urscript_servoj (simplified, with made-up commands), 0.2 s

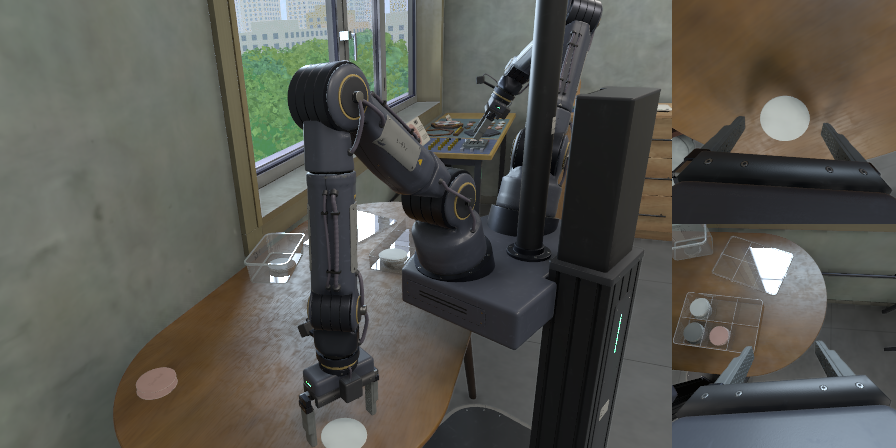R joints 71 9 28 95 14 57 -87, 398 -473 1064, 43 27 -86, 53 -84 0, 88. L joints 91 31 -5 122 32 9 -136, 31 505 782, 0 1 -100, -18 -98 -1, 110. Torso joints 549. Base. Camera -460 919 1398, 70 -61 -37, -68 -73 -6
right: servoj([1.2451, 0.1627, 0.4841, 1.6632, 0.2475, 0.9931, -1.5259])
right: rq_move(50)
left: servoj([1.5938, 0.5368, -0.0877, 2.1211, 0.5526, 0.1538, -2.3731])
left: rq_move(0)
set_torso([0.549])
set_base([0.000, 0.000, 0.0000])

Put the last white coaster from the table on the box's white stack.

left: servoj([1.6320, 0.5816, -0.0412, 2.1119, 0.5589, 0.1107, -2.3876])
